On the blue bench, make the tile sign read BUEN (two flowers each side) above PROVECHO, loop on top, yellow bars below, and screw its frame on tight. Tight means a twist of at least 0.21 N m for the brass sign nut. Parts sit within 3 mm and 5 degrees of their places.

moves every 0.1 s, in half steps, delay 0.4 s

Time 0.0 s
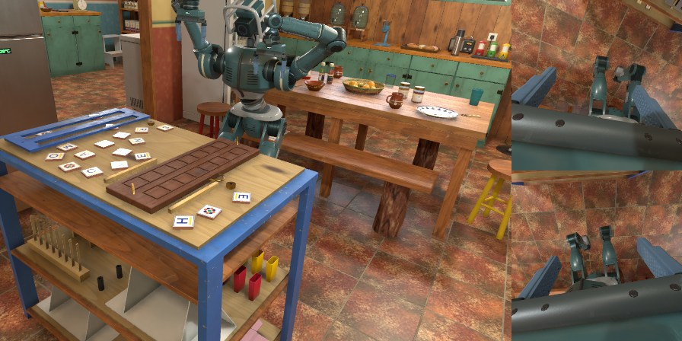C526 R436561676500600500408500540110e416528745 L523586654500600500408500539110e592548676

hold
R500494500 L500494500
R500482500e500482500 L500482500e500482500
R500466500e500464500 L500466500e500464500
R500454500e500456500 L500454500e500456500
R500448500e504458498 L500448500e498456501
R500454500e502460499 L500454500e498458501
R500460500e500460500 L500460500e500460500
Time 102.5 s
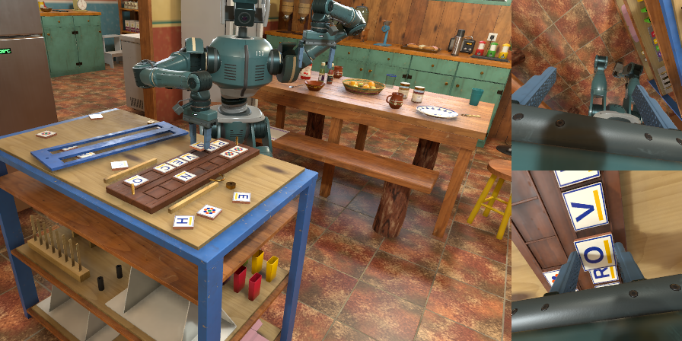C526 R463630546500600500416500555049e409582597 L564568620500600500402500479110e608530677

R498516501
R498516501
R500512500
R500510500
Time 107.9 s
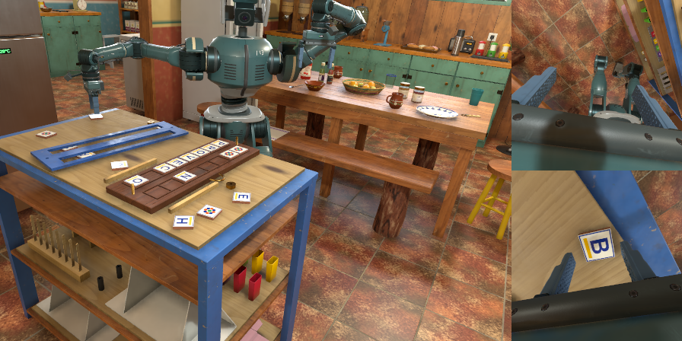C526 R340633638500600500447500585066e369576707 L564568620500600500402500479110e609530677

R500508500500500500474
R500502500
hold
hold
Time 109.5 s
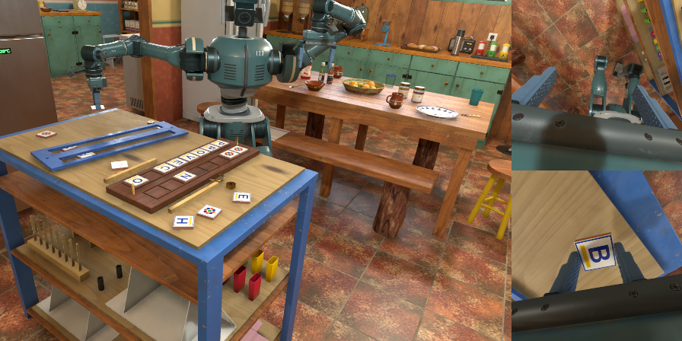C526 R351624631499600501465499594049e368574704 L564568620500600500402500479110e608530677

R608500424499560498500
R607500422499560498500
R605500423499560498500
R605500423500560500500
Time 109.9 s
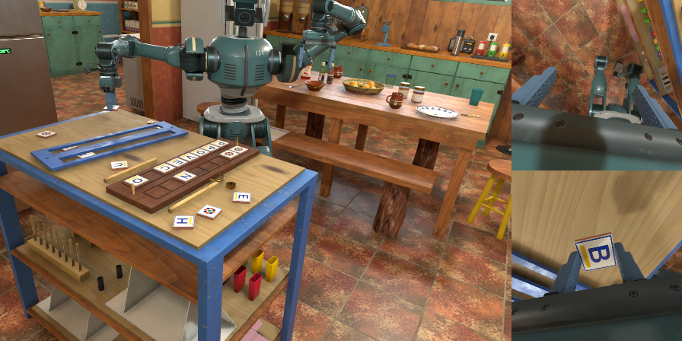C526 R374623614500600501508499600049e362573690 L564568620500600500402500479110e609530677

R606500425500560500500
R606500425499560498500
R606498425499560498500
R605498423500560500500
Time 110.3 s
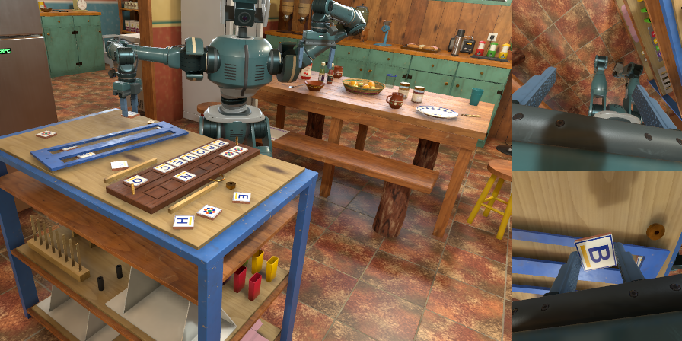C526 R394623599500600501546499589049e359574664 L564568620500600500402500479110e609530677

R607500422498560501500e561512377
R608500424498558501500e569504389
R608498424498558501500
R605498423500560500500
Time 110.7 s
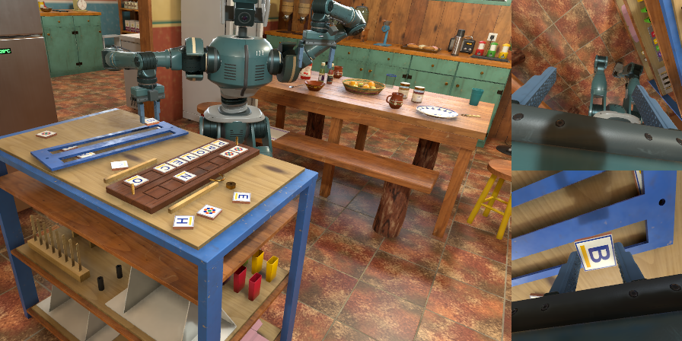C526 R417622582500600501580499560049e367579635 L564568620500600499402500479110e609530677

R605500423499560498500
R604500425497558499500
R605500423498560501500
R605498423500560500500
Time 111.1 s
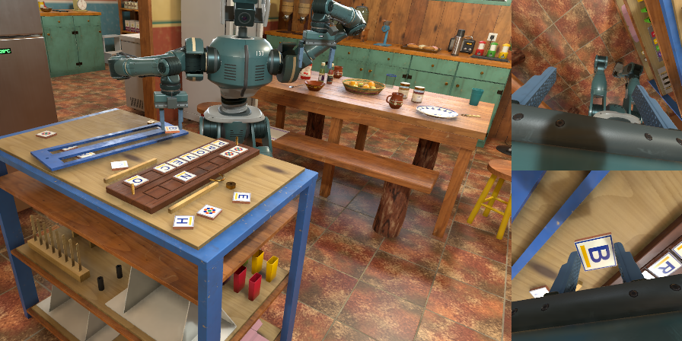C526 R441622564500600501598500519049e385581611 L564568620500600500402500479110e608530677

R599500425498556501500
R590506432498550501500
R568516447497540499500
R542532467497526499500
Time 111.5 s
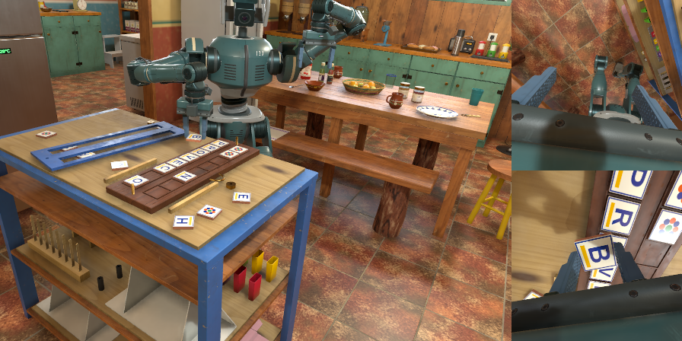C526 R467623546500600501595501469049e410580596 L564568620500600500402500479110e608530677

R519536480497512499500
R505528491
R498514496
R497506499500502500500
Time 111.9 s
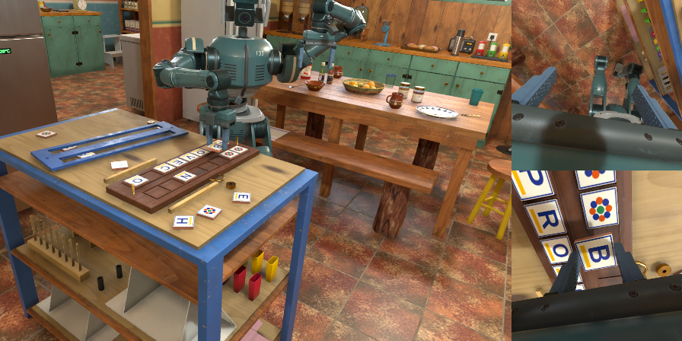C526 R480626536500600501585501447049e431580591 L564568620500600500402500479110e608530677

hold
hold
hold
R499504498
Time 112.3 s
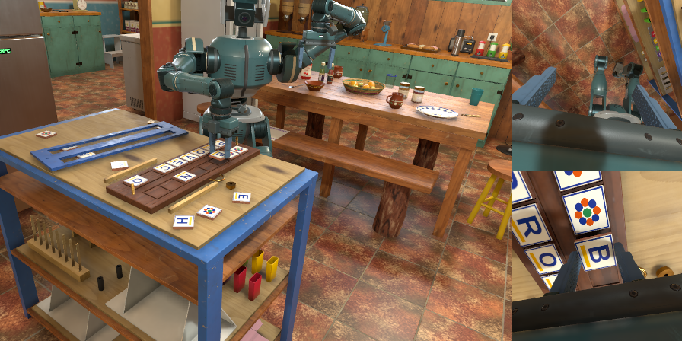C526 R481630535500600500583500445049e432582591 L564568620500600500402500479110e608530677

R499510498
R500512500
R500512500
R500510500
R500508500
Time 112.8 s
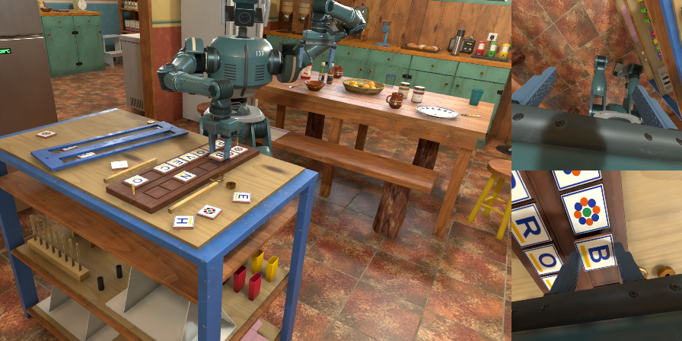C526 R481632535500600500583500445049e432582591 L564568620500600500402500479110e609530677

R500506500
hold
R500502500
hold
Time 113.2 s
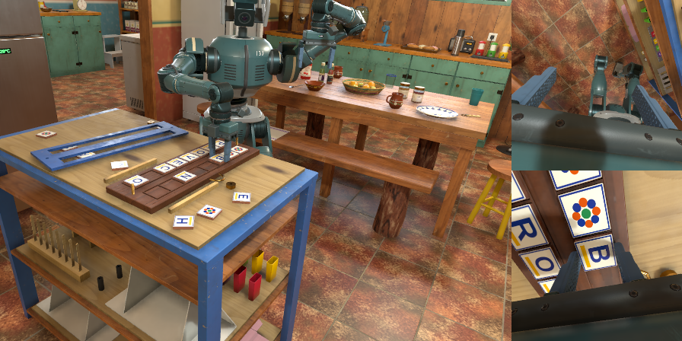C526 R481634535500600500583500445049e432583591 L564568620500600500402500479110e609530677

hold
R500502500500500500511
hold
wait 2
R500494500
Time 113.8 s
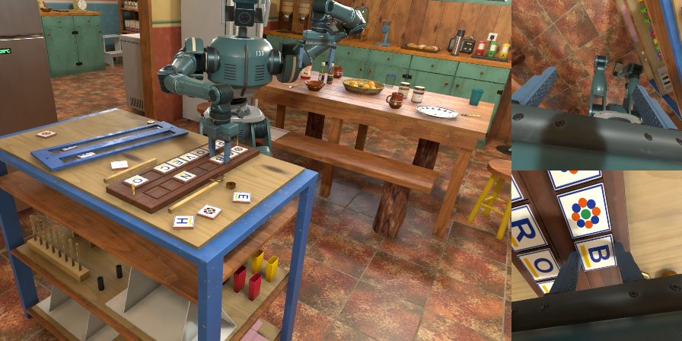C526 R481634535500600500583500445053e432583591 L564568620500600500402500479110e609530677

R498484501
R492468502
R482450504
R459448511500498500506
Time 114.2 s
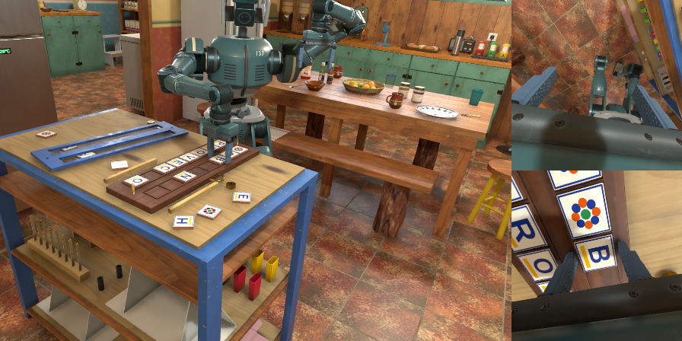C526 R481634535500600500583500445060e432583591 L564568620500600500402500479110e608530677

R429464519500496500500
R403482525500496500500
R386494531500496500500
R378500532500496500500
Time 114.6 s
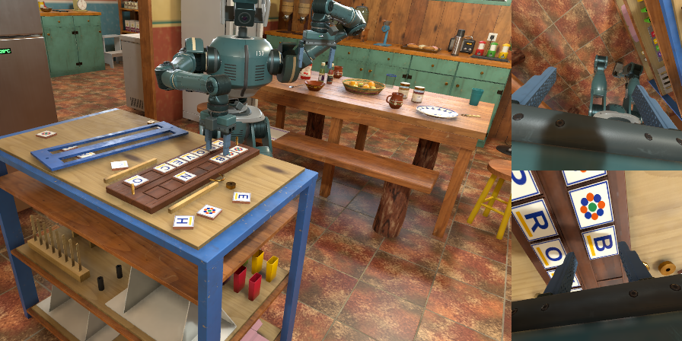C526 R476625536500600500584500445062e427579592 L564568620500600500402500479110e609530677

R376500533502496499500
R376500533502496499500
R378502532501496502500
R376502533501496502500
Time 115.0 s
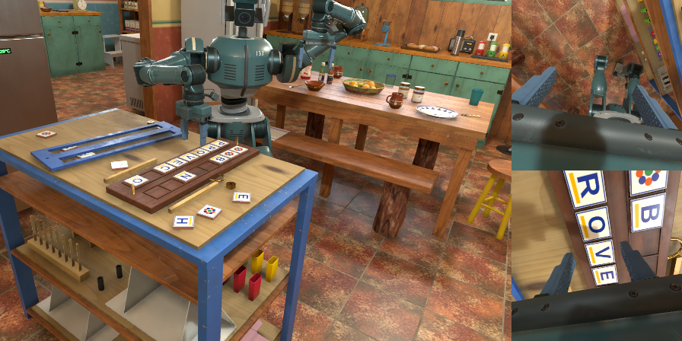C526 R448622544500600499585500448066e404580599 L564568620500600500402500479110e609531677

R376500533502494499500
R378500532502494499500
R378500532500496500500
R378500532500496500500
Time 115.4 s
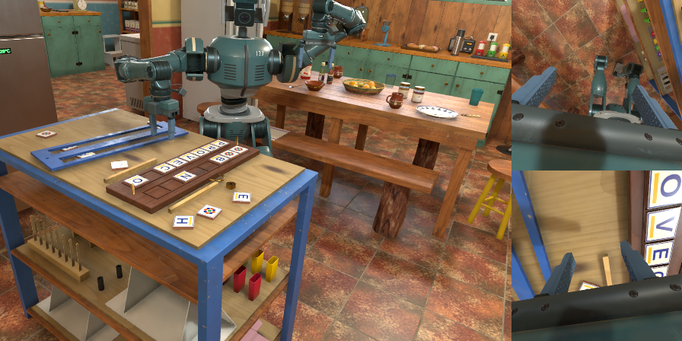C526 R425623550500600499587500450066e384581612 L564568620500600500402500479110e609531677

R378500532501496502500
R377502530501496502500
R375502531500496500500
R376500533500496500500
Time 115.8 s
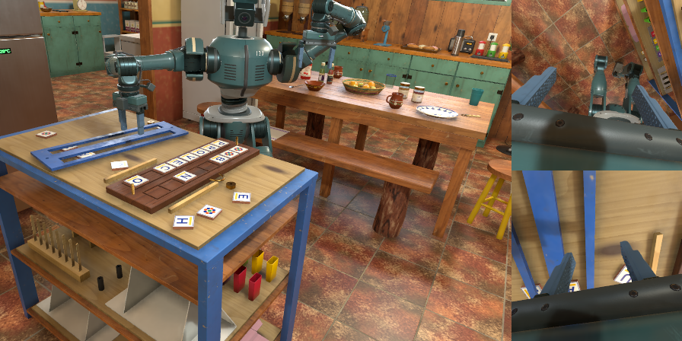C526 R397622558501600500589499454066e371580627 L564568620500600500402500479110e609531677

R376500533501496502500
R378500532499496503500
R378500532498496501500
R378500532500496500500
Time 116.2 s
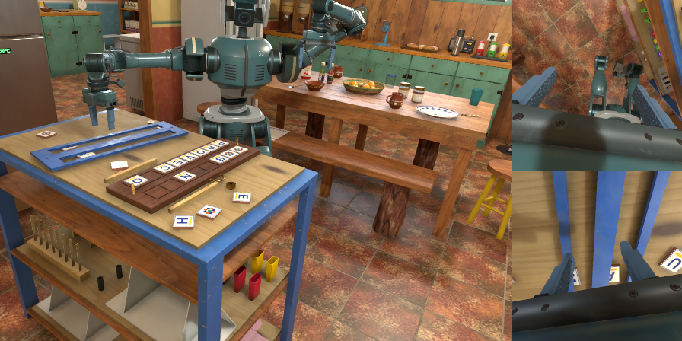C526 R366623567500600500590500457066e365579639 L564568620500600500402500479110e609531677

R375500531501496502500
R383506530501496502500
R395512526498496501500
R418524519498496501500
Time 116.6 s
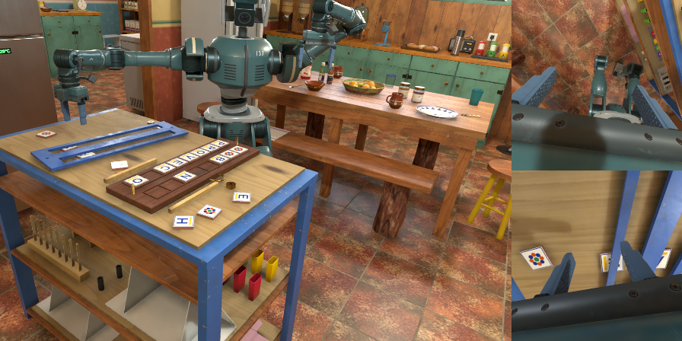C526 R343622573501600500591499460066e363578644 L564568620500600499402500479110e609530677

R450540511
R476542505
R489530501
R499516498
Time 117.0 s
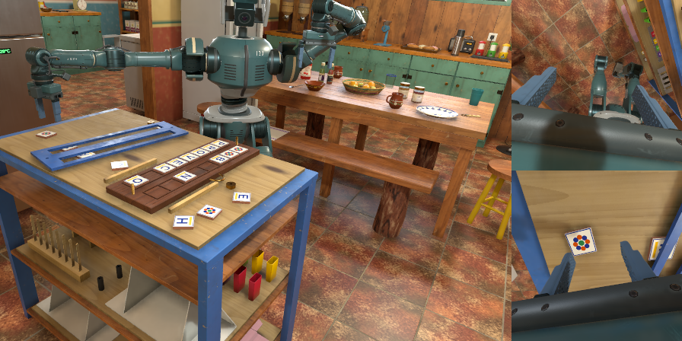C526 R320625580501600499593499462066e365578639 L564568620500600499402500479110e609530677

hold
hold
R499500498
hold
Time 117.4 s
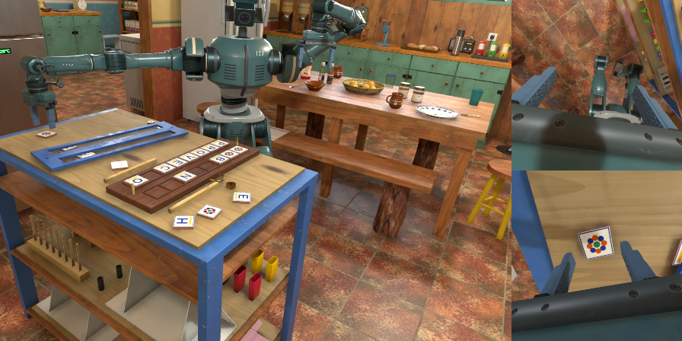C526 R317632581500600500593499463066e366580637 L564568620500600500402500479110e609530677

hold
R500508500501500502500
R500520500
R500528500501500502500
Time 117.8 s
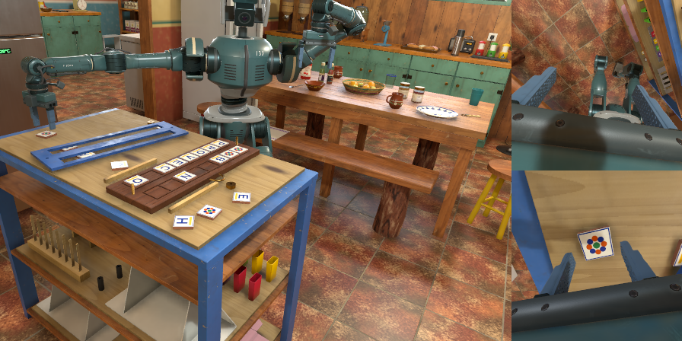C526 R316632580500600500593500463066e366580637 L564568620500600500402500479110e608530677

R498528501
R498522501
R500514500
hold
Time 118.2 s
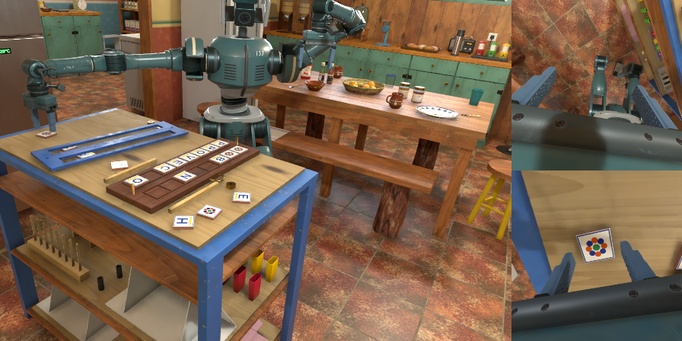C526 R316636580499600500593501463066e366581637 L564568620500600500402500479110e609530677

hold
R500500500500500500474
R500500500
hold
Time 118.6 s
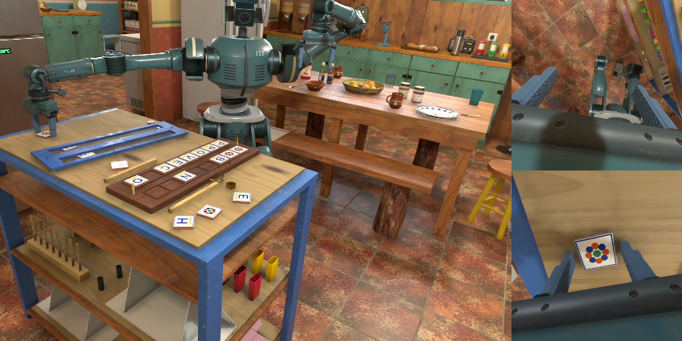C526 R316639580499600500593501463066e366582637 L564568620500600500402500479110e608530677

hold
hold
hold
R500498500
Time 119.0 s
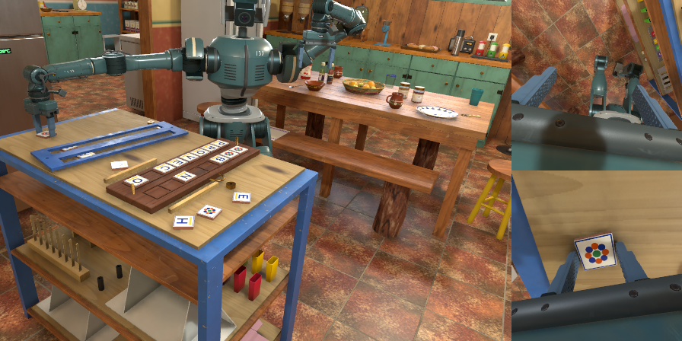C526 R316639580499600500593501463049e366582637 L564568620500600500402500479110e608530677

R500492500
R500482500
R500464500
R500448500
R500442500
R500446500
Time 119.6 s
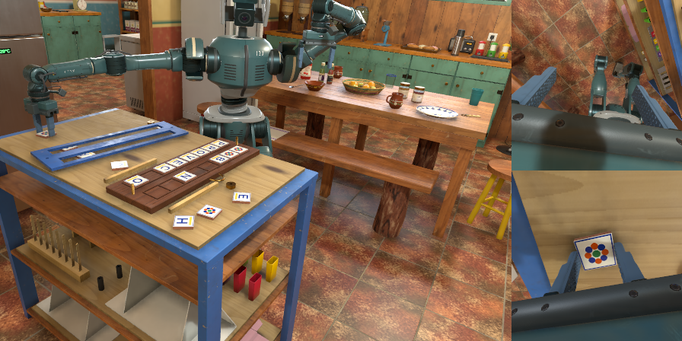C526 R316638580499600500593501463049e366581637 L564568620500600500402500479110e608530677

R500460500
R500476500
R500490500
hold
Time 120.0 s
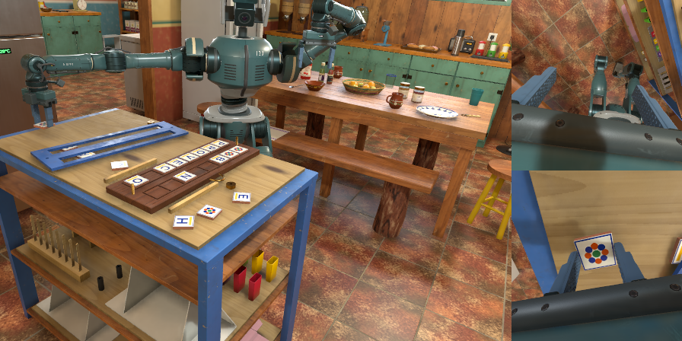C526 R316626580499600500593501463049e366578636 L564568620500600500402500479110e608530677

hold
hold
hold
hold
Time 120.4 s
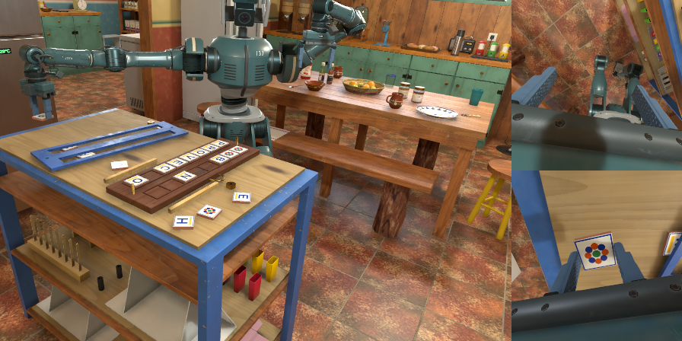C526 R316623580499600500593501463049e367578636 L564568620500600500402500479110e608530677

hold
B503502502
B510507509
R503500496501500502500 B520514518
R505498496 B530521526
B539527532
B544532537
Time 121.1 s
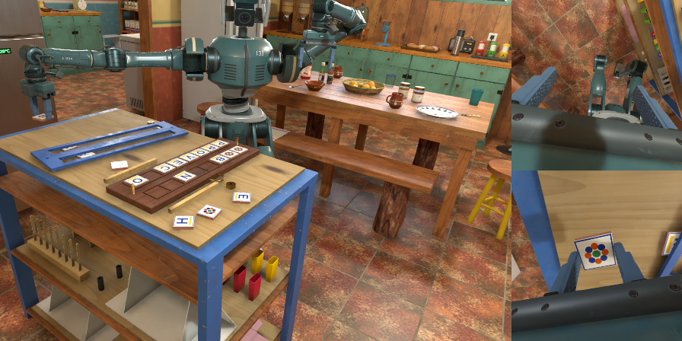C526 R319623578499600500593501464049e369578633 L566568620500600499402500478110e610530677

B547534541
B547534541
B545533539
B540530535
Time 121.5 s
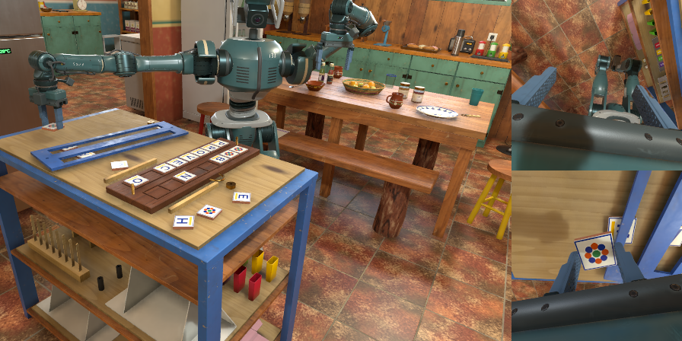C526 R350623544498600500597502474049e390578609 L591568613500600500405500467110e626530676

B534525530
B526518522
B516511513
B507504506
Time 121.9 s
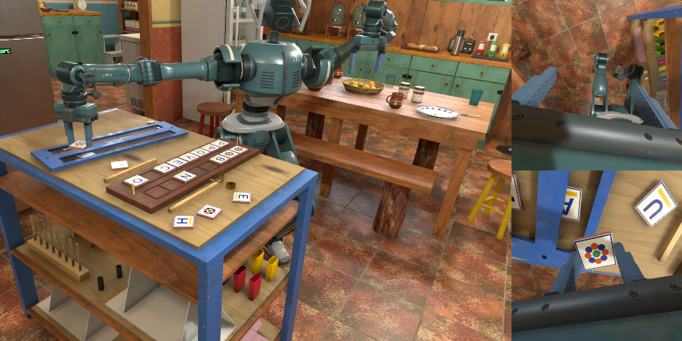C526 R387622513498600500599502486049e419578581 L618568610500600500410500457110e646531676

B508502506
B518506513
B532512523
B544516531
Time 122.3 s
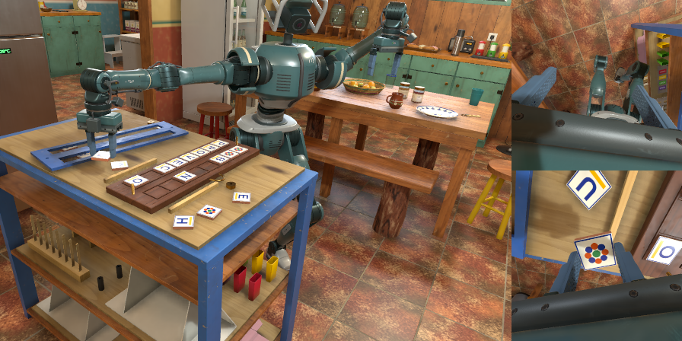C526 R399622504498600500599502489049e432578571 L626568609500600500412500453110e653531677

B552519537
B556521540
B557521540
B554520539
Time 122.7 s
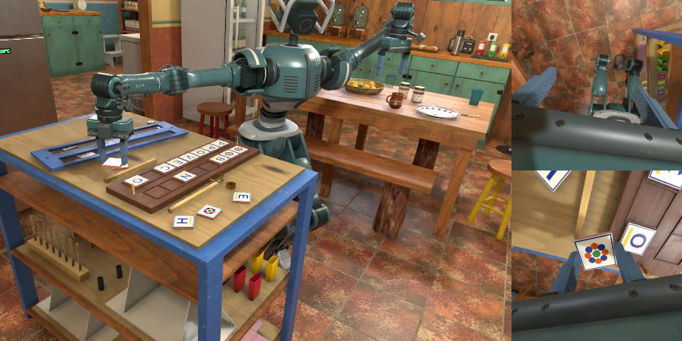C526 R418622487498600500600501495049e447578556 L639568606500600499415500448110e662530675

B549519535
B541515529
B531511522
B518506514
